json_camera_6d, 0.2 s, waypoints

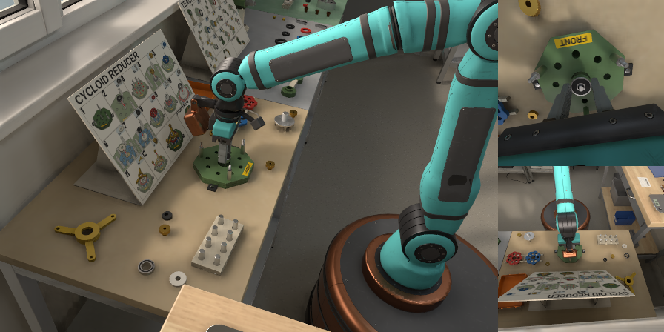R -65 -33 1089, -10 76 64, -23 61 -76, 34. Camera 1465, 10 -76 -64
{"arm": {"position": [-0.065, -0.033, 1.089], "rotation": [0.969, 0.222, -0.109, -0.226, 0.612, -0.758], "gripper": 0.034}}

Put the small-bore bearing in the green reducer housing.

{"arm": {"position": [-0.066, -0.027, 1.093], "rotation": [0.969, 0.220, -0.111, -0.226, 0.612, -0.758], "gripper": 0.000}}
